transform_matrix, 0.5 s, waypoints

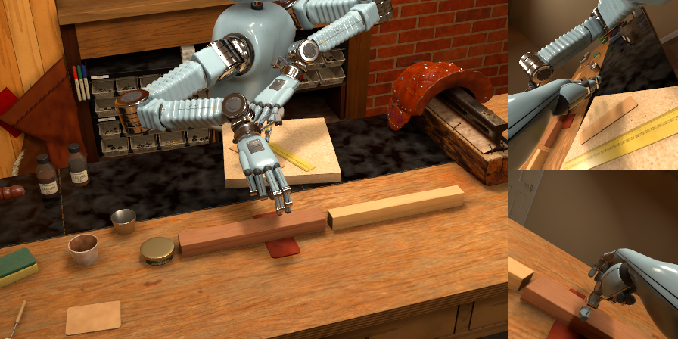R 419 -568 1016, 24 -6 -97, 67 -71 21, 74, tips 16 44 128, 26 134 128, 7 134 128, -10 63 72, -20 61 63. L 235 -293 1010, 5 -5 -100, 21 98 -4, 41, tips 70 -127 75, 34 -180 116, 6 -190 124, -22 -179 119, -49 -152 102. Camera 1021 -1710 1927, -42 73 -54, 87 48 -3
right matrix: 0.701 0.673 0.238 0.419 0.702 -0.709 -0.061 -0.568 0.128 0.210 -0.969 1.016; gripper: 0.074; thumb: 0.016 0.044 0.128; index: 0.026 0.134 0.128; middle: 0.007 0.134 0.128; ring: -0.010 0.063 0.072; little: -0.020 0.061 0.063
left matrix: -0.975 0.214 0.052 0.235 0.211 0.976 -0.054 -0.293 -0.063 -0.042 -0.997 1.010; gripper: 0.041; thumb: 0.070 -0.127 0.075; index: 0.034 -0.180 0.116; middle: 0.006 -0.190 0.124; ring: -0.022 -0.179 0.119; little: -0.049 -0.152 0.102

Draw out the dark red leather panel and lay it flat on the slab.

right matrix: 0.734 0.660 0.161 0.336 0.679 -0.721 -0.140 -0.638 0.024 0.212 -0.977 1.009; gripper: 0.075; thumb: 0.016 0.043 0.128; middle: 0.007 0.135 0.128
left matrix: -0.990 -0.141 0.010 0.312 -0.141 0.985 -0.104 -0.361 0.005 -0.104 -0.995 0.987; gripper: 0.040; thumb: 0.071 -0.127 0.075; index: 0.034 -0.178 0.117; ring: -0.023 -0.179 0.119; little: -0.049 -0.152 0.103
